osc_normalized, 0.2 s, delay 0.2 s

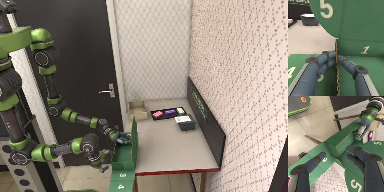R 443 -143 968, 29 60 -74, 24 70 67, 51, tips 0 -34 146, 12 34 147, -12 34 146. L 548 100 911, 92 -10 -37, -11 -99 0, 0, tips 0 7 145, 12 -7 147, -12 -7 145. Base. Camera 693 -974 1797, -2 89 -45, 100 -2 -6

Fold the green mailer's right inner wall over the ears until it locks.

[-0.008, -0.095, -0.106, 0.079, 0.007, -0.378, 0.18, 0.000, 0.000, 0.000, 0.000, 0.000, 0.000, 0.000, 0.000, 0.000, 0.000, 0.000, 0.000, 0.000, 0.000, 0.000, 1.00, 0.000, 0.000, 0.000, 0.000, 0.000, 0.000, 0.000, 0.000, 0.000, 0.000, 0.000, 0.000]
